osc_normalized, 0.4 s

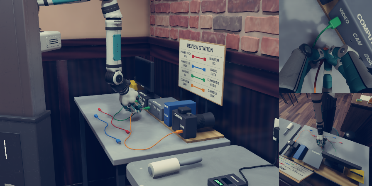R 380 -416 56, 54 -33 -78, -70 -68 -20, 5, tips 0 -9 142, 7 -2 141, 6 8 141, -3 14 144, -11 -9 144. Base. Camera -1182 -823 550, 94 24 -24, 25 -97 -1

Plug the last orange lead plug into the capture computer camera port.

[0.050, -0.114, -0.012, -0.010, -0.033, -0.429, 0.83, 0.000, 0.000, 0.000, 0.000, 0.000, 0.000, 0.000, 0.000, 0.000, 0.000, 0.000, 0.000, 0.006, 0.000, -0.003, 0.000, 0.000, 0.000]
